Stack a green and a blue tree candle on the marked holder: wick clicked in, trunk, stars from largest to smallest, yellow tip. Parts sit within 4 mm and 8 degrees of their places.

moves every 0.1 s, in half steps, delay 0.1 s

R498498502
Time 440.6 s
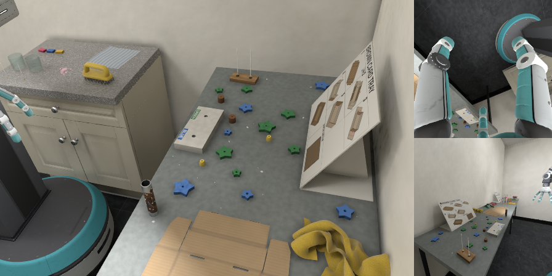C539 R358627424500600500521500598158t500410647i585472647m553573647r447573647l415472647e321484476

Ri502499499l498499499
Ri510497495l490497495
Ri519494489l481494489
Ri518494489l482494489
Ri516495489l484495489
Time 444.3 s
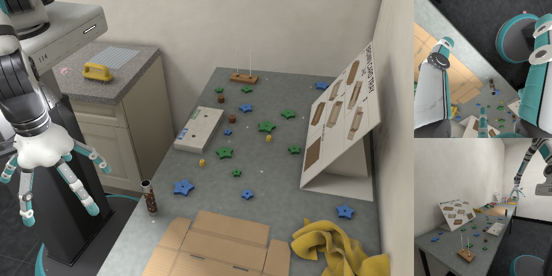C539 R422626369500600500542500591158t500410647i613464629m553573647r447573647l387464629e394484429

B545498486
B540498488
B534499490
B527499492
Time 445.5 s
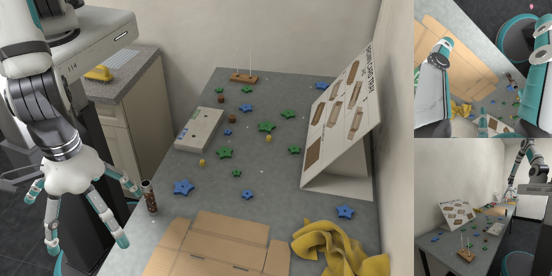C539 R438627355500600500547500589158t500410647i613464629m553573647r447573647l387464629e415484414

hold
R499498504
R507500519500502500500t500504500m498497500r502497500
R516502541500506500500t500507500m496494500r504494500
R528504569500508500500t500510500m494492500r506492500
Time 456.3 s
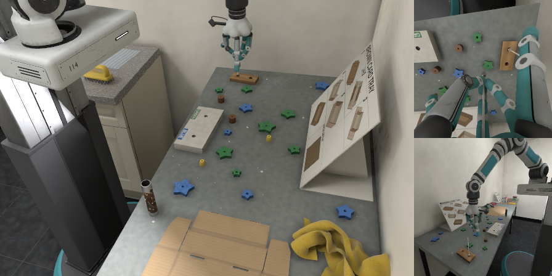C539 R518653548500600500598500521000t500494646i601468639m506507648r494507647l396466637e461516506

R433516409500496500500t500506497l504502503
R433518409500496500500i499500500l502501501
R433520409i496501502
R433526409498496502500i494502504
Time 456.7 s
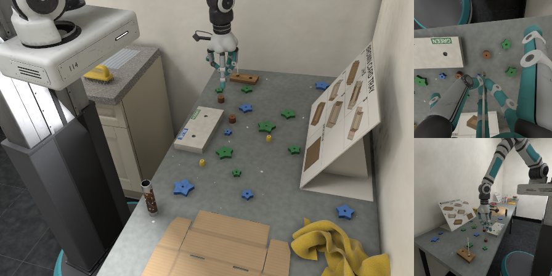C539 R502658526500600500597500524000t500495646i602467638m506507647r494507647l402468641e459506497

R437530411i494502504
R445534423500496500500i495502503
R453538438
R470540461
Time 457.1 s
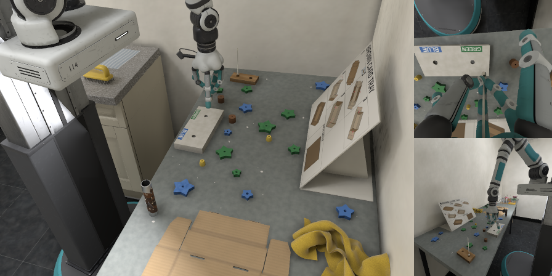C539 R491664510500600500597500526000t500495646i596469642m506507647r494507647l403469642e461505493

R487536482
R495526495
R498514498
hold
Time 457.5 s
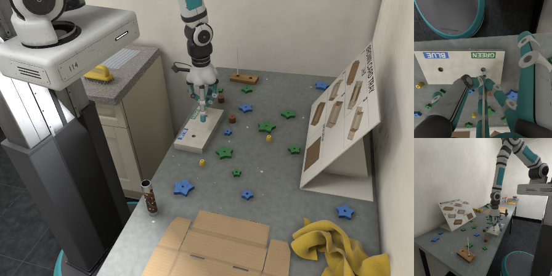C539 R488672505500600500596500526000t500495646i594470643m506507647r494507647l403469642e465510493

hold
hold
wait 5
R494502501
R492504501
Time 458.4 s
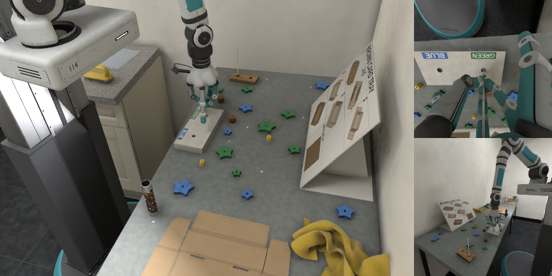C539 R488672505500600500596500526000t500495646i594470643m506507647r494507647l403469642e465511493

R494506499
R496508499
R498508500
R498506500
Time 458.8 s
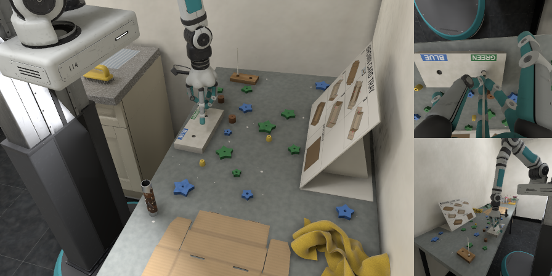C539 R487674505500600500596500526000t500495646i594470643m506507647r494507647l403469642e465512494

R498506500
R498508498
hold
hold
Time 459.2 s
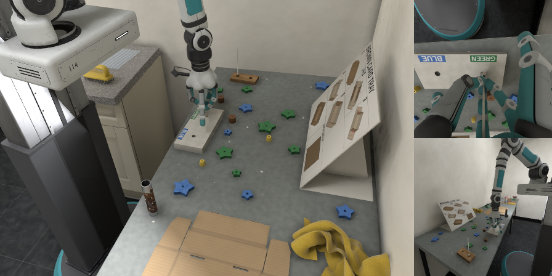C539 R487675505500600500596500526000t500495646i594470643m506507647r494507647l403469642e466513494

hold
R498494500
R496484499
R496482497
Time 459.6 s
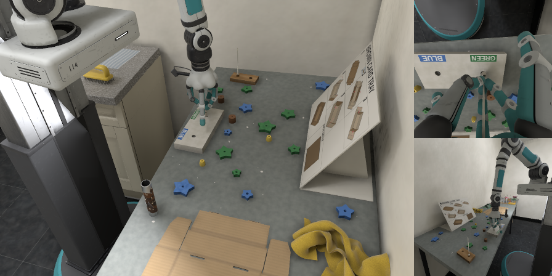C539 R487675505500600500596500526000t500495646i594470643m506507647r494507647l403469642e466513494

R498486498
R498492500
R498496500
hold
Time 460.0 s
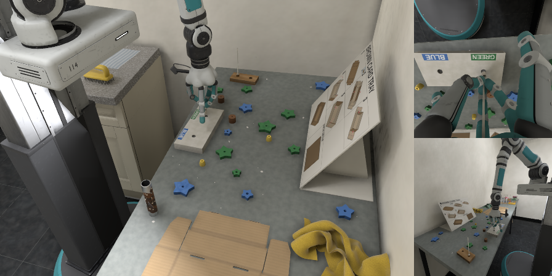C539 R487672505500600500596500526000t500495646i594470643m506507647r494507647l403469642e465511494

Ri499500500r502498499
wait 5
R498504498
R498508498
R498510498
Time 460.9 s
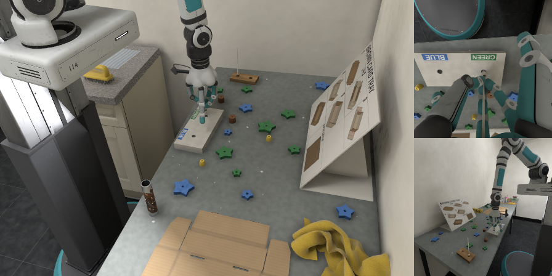C539 R487673505500600500596500526000t500495646i593470643m506507648r494507647l403469642e465511494

R498508500
R498508500
R498508500
R498506500
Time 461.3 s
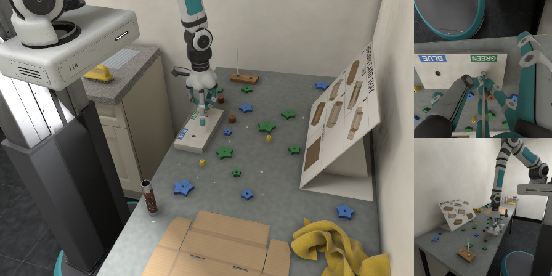C539 R487676505500600500596500526000t500495646i593470643m506507647r494507647l403469642e466514494

hold
hold
hold
R496504497
R496508497
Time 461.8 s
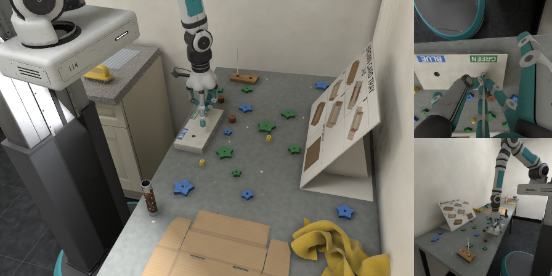C539 R487677505500600500596500526000t500495646i593470643m506507648r494507647l403469642e467514495

R498510500
R498512500
R498516498m497496498r503497498
R496520497
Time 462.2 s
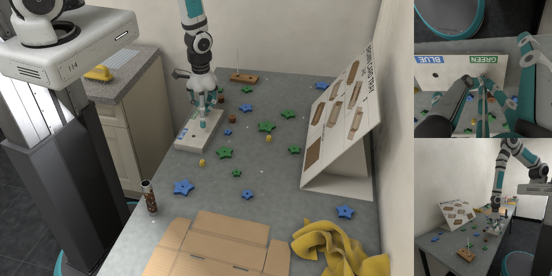C539 R487678505500600500596500526000t500495646i593470643m506507647r494507647l403469642e467515495

Rt500503498m495495497r504495497
hold
hold
R496510497
R494502497
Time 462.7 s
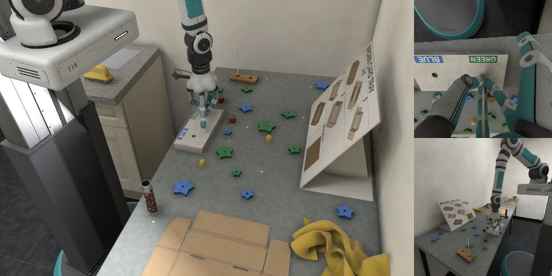C539 R487678505500600500596500526000t500494646i593470643m505506647r494506647l403469642e467515495

R494496497
R494490497
R496488497
Rm496495495
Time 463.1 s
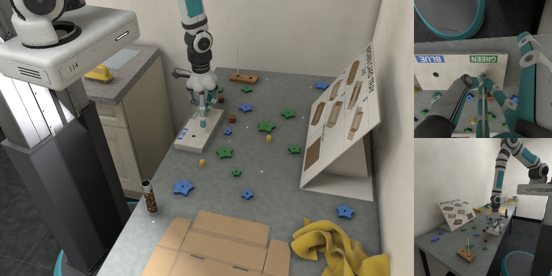C539 R487676505500600500596500526000t500494646i593470643m506507648r494507647l403469642e467514494

hold
R496496499r504496496
hold
R496494499m495495497
R496492499
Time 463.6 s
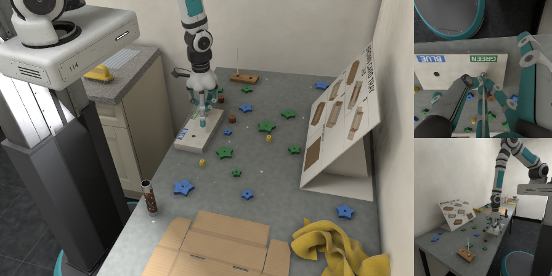C539 R487676505500600500596500526000t500494646i593470643m506507647r494507647l403469642e466514494

hold
Rm495494496r505495497
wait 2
Rt500502499m498497498r503498498l497499498
Rt500501500m500501500r500500499l499500500
Rt500499500r500501500
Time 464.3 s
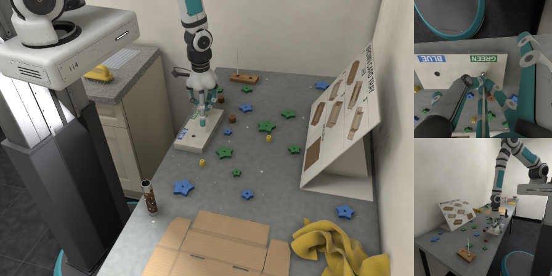C539 R487676505500600500596500526001t500494646i593470643m506508648r494507647l403469642e466513494

Rm500501500r499501500
Rt500498500
Rt500498500i501500499m501501499r499501499
Rt500494500i504499498m503504499r498504499l498499498
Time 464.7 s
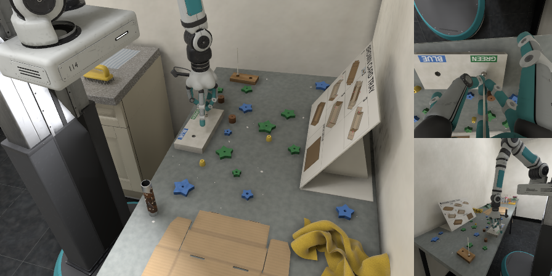C539 R487675505500600500596500526004t500493646i593470643m506509648r492509648l402469642e466513494

Rt500493501i510497494r497505499l491497494
R498498498i511496493r498504500l490496492
Rt500496501i511496492m501501500r500501500l489496491
R500498500i509497493l492497493
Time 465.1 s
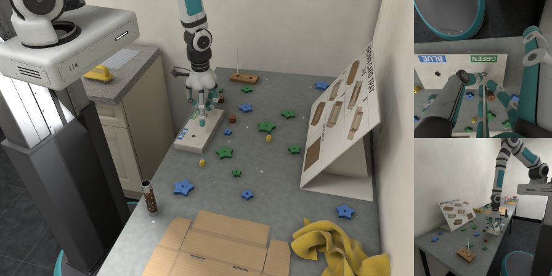C539 R487675505500600500596500526015t500486647i602467637m509513647r490513647l395466636e466513494

R502496500i507498495l494498495
Ri505498496
R500494500i504499497
R498494500
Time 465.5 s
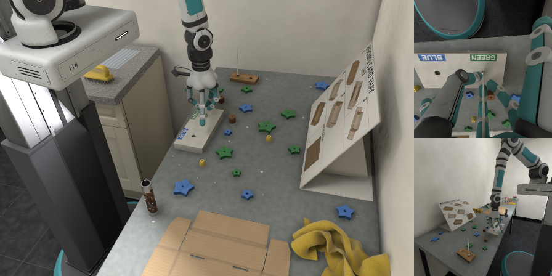C539 R487675505500600500596500526015t500485647i612464630m509513647r491512647l387463629e466513494

hold
hold
hold
R498502500
R498508500
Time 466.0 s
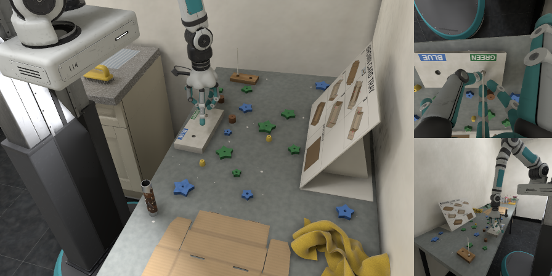C539 R487675505500600500596500526015t500485647i613464629m509513647r491512647l387463629e466513494

R498512498
R498512498
R498506500
R498502500
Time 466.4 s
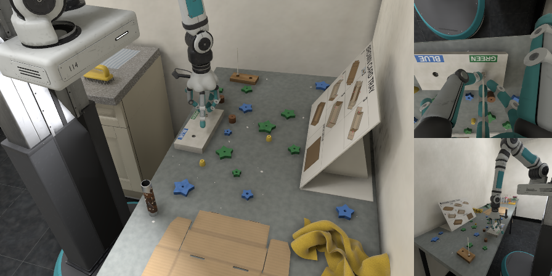C539 R487677505500600500596500526015t500485647i613464629m509513647r491512647l387463629e467515495

Rt500502500m498498500r501499500
Rt500506500m497495500r503496500
Rm497495500
Rt500506500m496495499r503496500
Rt500506500m495494501r504495500
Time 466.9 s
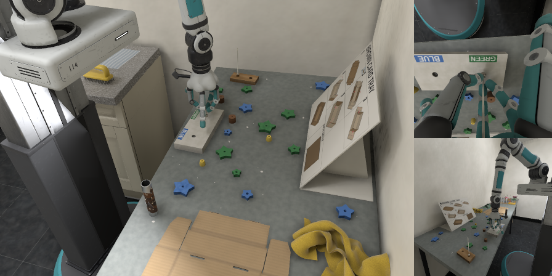C539 R487677505500600500596500526006t500490647i613464629m507509648r493509647l387463629e467515495

Rt500506499m495494501r504495500
Rt500504499r505494501
Rt500504497i499500501m496496495r503497497
Rt500506496i496501504m495494493r504495495l504501503
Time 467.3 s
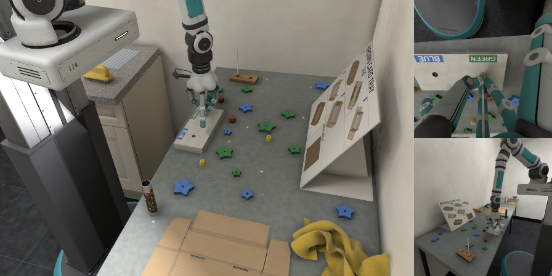C539 R487677505500600500596500526000t500493648i613464629m505506650r494507650l387463629e467515495

Ri493502506r504496494l507502506
Ri493502506m496495495r503496495
Ri494502505l506502505
R498504498i494502505l506502505
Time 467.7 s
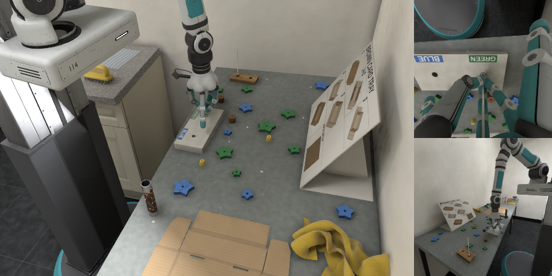C539 R487677505500600500596500526000t500494647i607465634m505506648r494507647l393465634e467515495

R498508500l506502505
R496512499
R496516497i499500500m497495497r503496498l501501501
R498520498m496495497r504496498l499500499
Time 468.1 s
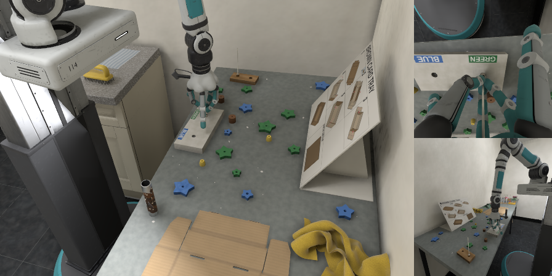C539 R487678505500600500596500526000t500494647i602467639m505506647r494507646l399467639e467515495

R498524498
hold
R496524497
hold
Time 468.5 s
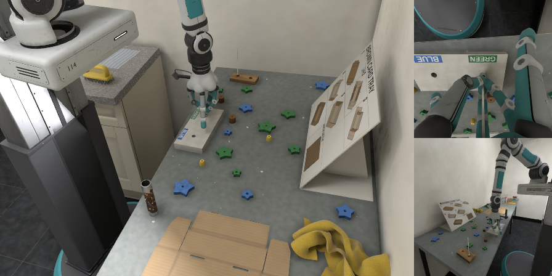C539 R488678505501600500596499526000t500494647i597468642m505505647r494506647l402468641e467516495

hold
R496518497
R496510497
R496504497
R496498497
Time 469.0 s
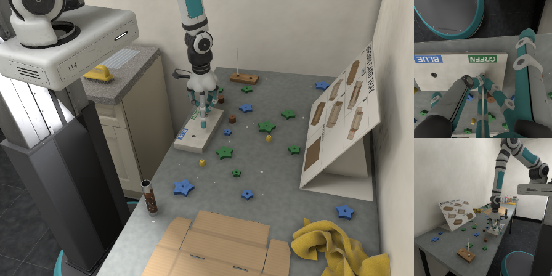C539 R487677505500600500596500526000t500494647i597468642m505506648r494507647l402468641e467515495

R496494497
R498490498
R498490498
hold
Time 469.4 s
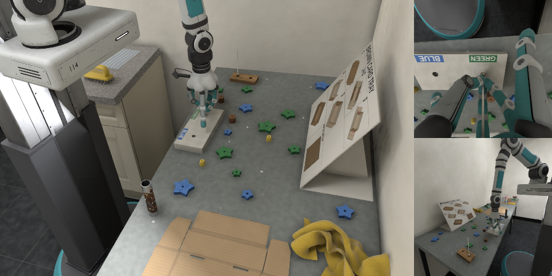C539 R487677505500600500596500526000t500494647i597468642m505506648r494507647l402468641e467514495

hold
Rm495494496
Rt500504498i504499497m496496497r503497498l497499498
Rt500501499i501500499m499499499r501499499l499500499
Rt500499500i501500500m500500499r500501500l499500500
Rm500501500r499501500l501500501
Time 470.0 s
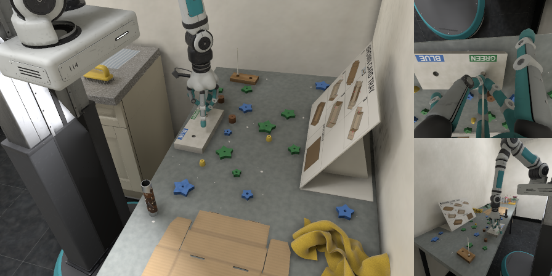C539 R487676505500600500596500526000t500493647i597469642m506506648r494507647l401468640e467514494

Rt500499500m501501500
Rr499501500
Rt500497500m502503500r498503500l499500499
Rt500494500i506498496m503505499r497505500l494498496
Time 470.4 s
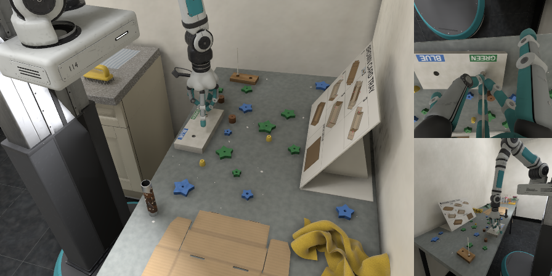C539 R487676505500600500596500526003t500492647i598468641m507508648r493508647l402468641e467514494

Rt500494500i510497493l491497493
Ri511496491r499502499l490497492
Ri509497493l492497493
Ri507498494m500501500l493498494
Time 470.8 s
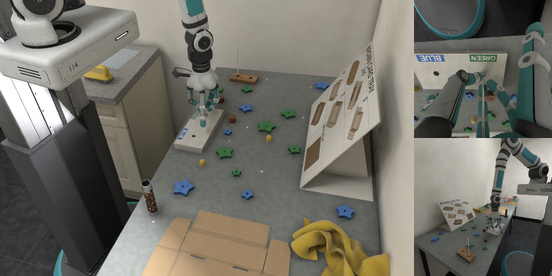C539 R487676505500600500596500526014t500485647i607465635m509512647r491512646l392465634e467514494

Ri506498495
hold
hold
R498482500t500497500i502499498m501502500r498503501
R498464500t500495500m503504500r497504501
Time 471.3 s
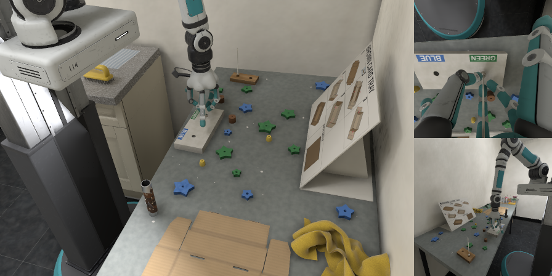C539 R487676505500600500596500526014t500485647i611464631m509512647r491512646l387464630e467514494

R496440499r497504500
R496418499i501500499
R498406500
R498408500
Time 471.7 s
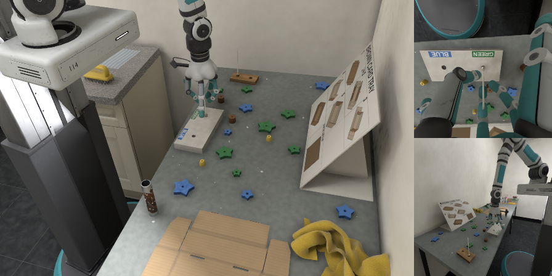C539 R487662505500600500596500526023t500481647i613463629m512516647r488516646l387464630e457500490

R503424507
R509440522
R522456550
R536466579
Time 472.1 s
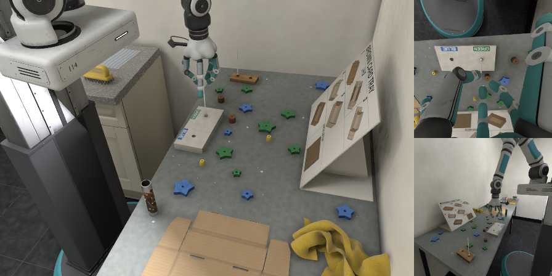C539 R488648507500600500596500526024t500480647i613463629m512516647r488516646l387464630e450492487

R544478594
R545486600
R547492603
R547496603
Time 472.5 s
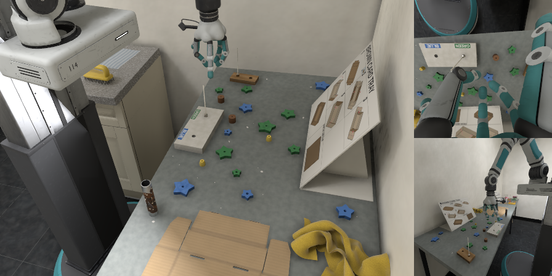C539 R497643526500600499596500526024t500480647i613463629m512516647r488516646l387464630e450495494

R545500600
R545502600
R547504601
R547504601
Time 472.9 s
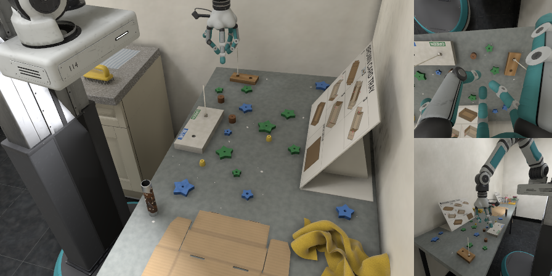C539 R508643548500600499597501526024t500480647i613463629m512516647r488516646l387464630e453505504

R544504594
R537504585
R528504565
R519502546
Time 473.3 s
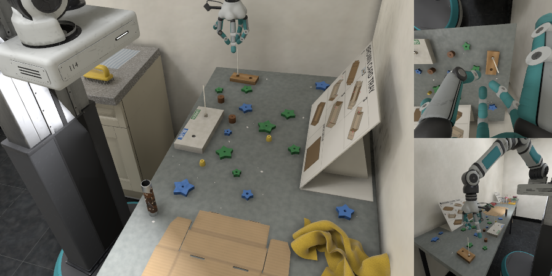C539 R517644569499600499597501526024t500480647i613463629m512516647r488516646l387464630e457520514

R510500526
R504500513
R501498504
R500498500
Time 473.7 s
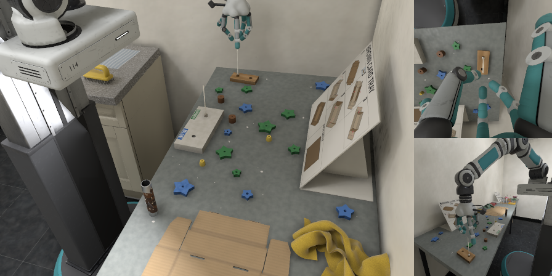C539 R521645576500600499596500526024t500480647i613463629m512516647r488516646l387464630e458527517

hold
hold
hold
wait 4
R496514497
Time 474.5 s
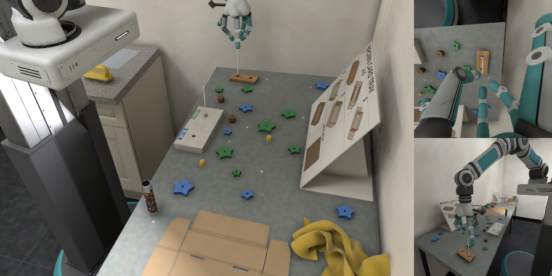C539 R521645576500600500596500526024t500480647i613463629m512516647r488516646l387464630e458526517

R497532495
R497552495
R498562498
R496568497
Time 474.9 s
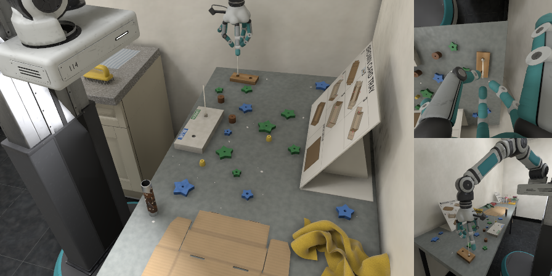C539 R520655576500600499596500526024t500480647i613463629m512516647r488516646l387464630e460533518

R498566498t500503499m498498499r501499500
R498566498t500504499m497496499r503496500
R498566498t500504498i498500502m498497498r502498499
R498560500t500501500i499500500m500499500r501500500
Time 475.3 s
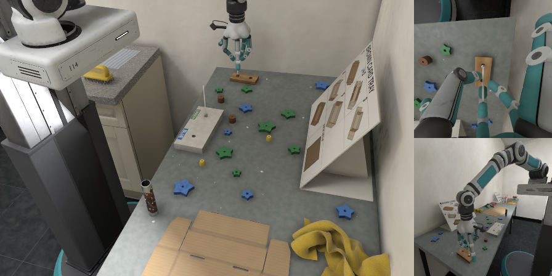C539 R521668576500600499596501526019t500483646i613463629m510514646r489514647l387464630e461541520

R498552500r500501500
R496534497t500502499i499500501m499499499r502498499l501500500
R496520497t500500501i502499498m500500501r500499501l500500499
R498510500t500501500i503499497m499500500r500499500l499500499
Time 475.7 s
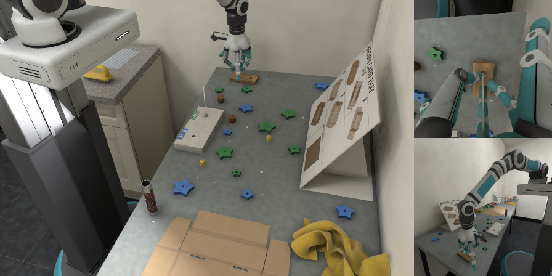C539 R520679576500600500596500526016t500485646i610464632m510513646r491513646l389464630e462552521

R498508500t500503499i501500499m498498499r501498499l501500501
R498506498t500500501i502500498m499499500r501499500l499499500
Rt500502499i502500498m499498499r501498499l501500501
Rt500498501i503499497m501501501r500500501l499500499
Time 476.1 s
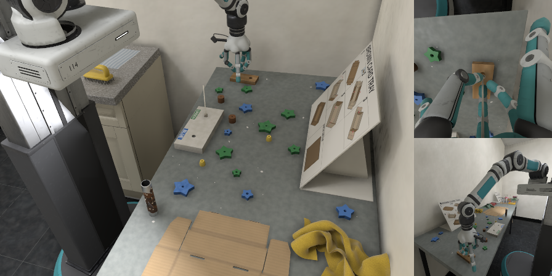C539 R521680576500600500596500526014t500486646i609465632m509512646r491512646l388463629e462553521

R496502497t500502499m500499500r500499500l500501500
Rt500504498i501500499m498497499r502497499l504501504
Rt500502500i504499497m499499500r501498500l499500499
Rt500503501m498497501r503497501l499499499
hold
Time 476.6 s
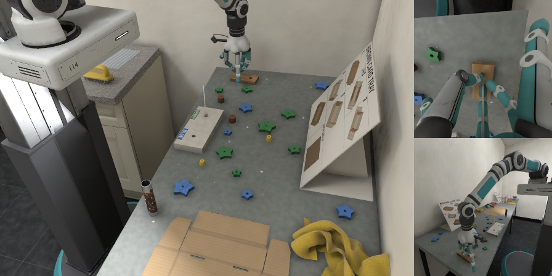C539 R521680576500600500596500526009t500489645i609465633m508511645r492510646l389464631e462553521

Rt500503501m498497501r503496500
Rt500504500m496496499r504495500
Rt500505500m496495500r505494502
Rt500505500m495494502
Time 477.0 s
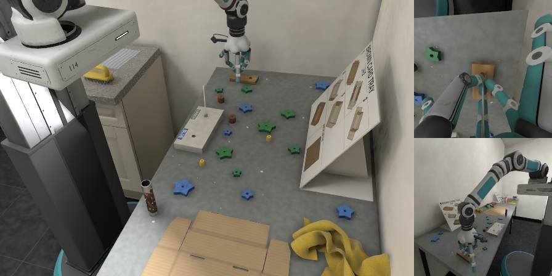C539 R521680576500600500596500526004t500491647i613464629m507508647r494508648l389464631e462553521

Rt500501499r505495498
Rt500504496i497501503m497497495r505494493l500500499
Rt500506495i494502505m496495492r504494494l503501503
Rm497497493r503496494l505502504
